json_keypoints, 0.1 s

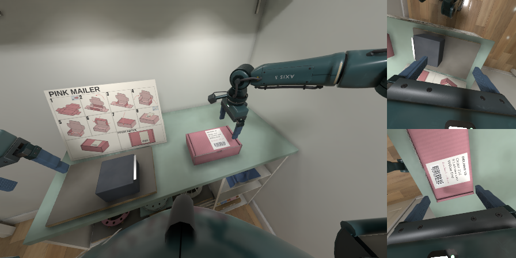R 509 -178 136, 5 1 -100, 98 20 6, 110. L 281 349 212, 10 -15 -98, -21 96 -17, 110. Base. Camera 112 -6 494, 73 -5 -68, -7 -100 0
{"right": {"points": [502.4, -179.7, 256.2, 445.6, -191.4, 132.8, 572.4, -165.0, 140.1]}, "left": {"points": [268.8, 367.3, 330.3, 267.4, 411.4, 201.3, 295.0, 286.6, 223.5]}, "base": [0.0, 0.0, 0.000]}

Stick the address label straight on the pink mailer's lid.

{"right": {"points": [496.9, -225.5, 276.9, 438.1, -237.6, 154.3, 565.2, -211.1, 159.7]}, "left": {"points": [268.8, 367.2, 330.2, 267.3, 411.4, 201.1, 294.9, 286.5, 223.3]}, "base": [0.0, -0.1, 0.000]}
